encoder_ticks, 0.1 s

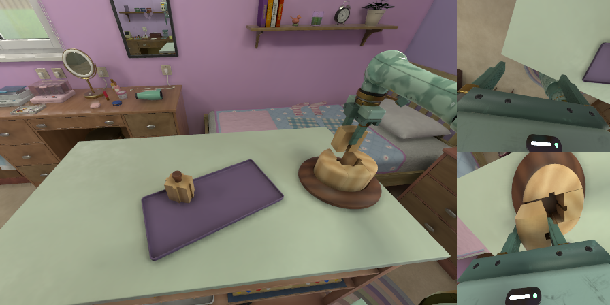R joints 95 72 -82 69 127 -118 -35, 475 -576 1027, 0 0 -100, -95 33 0, 49. L joints 116 64 -95 88 143 -128 70, 490 417 1113, 0 0 -100, 0 -100 0, 110. Torso joints 328. Base. Camera 150 -29 1373, 72 -26 -65, -34 -94 0
3134,2867,1120,2828,3492,707,1650,49,3366,2772,969,3047,3680,593,2848,110,328,0,0,2048

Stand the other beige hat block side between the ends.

3130,2868,1120,2830,3490,712,1648,39,3366,2772,969,3048,3680,593,2848,110,328,0,0,2048
